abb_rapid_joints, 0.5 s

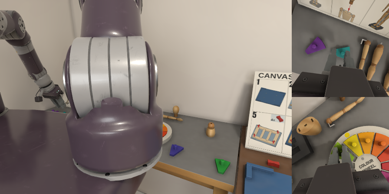R joints -28 41 51 46 -54 31 104, 590 -10 57, 51 -20 -84, -50 -86 -10, 11. L joints 36 44 33 63 44 22 -73, 546 469 65, 45 1 -89, 2 -100 0, 22. Torso joints 696. Base. Camera -139 -314 383, 89 36 -29, 37 -93 -2
T_ROB_R: MoveAbsJ [-28.1,40.6,51.0,45.7,-53.7,31.2,104.4], vmax, fine, tool0;
T_ROB_R: g_MoveTo 11.5;
T_ROB_L: MoveAbsJ [35.8,44.4,32.9,63.5,43.6,21.9,-72.9], vmax, fine, tool0;
T_ROB_L: g_MoveTo 22.4;
Set_torso [696.1];
Set_base [0.0,0.0,0.0];

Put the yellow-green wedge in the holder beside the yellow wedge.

T_ROB_R: MoveAbsJ [-28.0,41.2,51.3,45.4,-53.7,30.9,104.9], vmax, fine, tool0;
T_ROB_R: g_MoveTo 0.0;
T_ROB_L: MoveAbsJ [35.8,44.5,32.9,63.4,43.6,22.0,-72.9], vmax, fine, tool0;
